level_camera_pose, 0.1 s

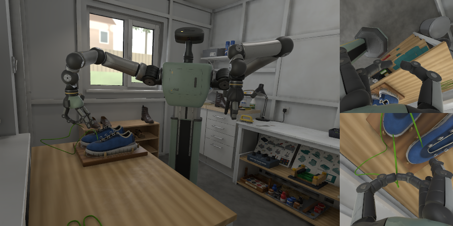R -464 249 992, 2 99 12, 100 -1 -5, 0, tips 0 -8 130, 23 78 145, 0 5 132, -23 79 145. L 303 172 924, 1 100 0, -18 1 -98, 15, tips 0 17 129, 23 -102 129, 0 -16 131, -23 -103 129. Base. Camera 1216, 1 17 99, 100 -5 0
R384562498502599512600499495000t500500500i500500500m500500500r500500500 L576543481501600500482501402015t500500500i500500500m500500500r500500500 B500500500

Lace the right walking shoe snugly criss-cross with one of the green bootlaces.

R399563493506599510595497469000t500510493m500484489r500499500 L576543481501600500482500402015m500499500r500501501
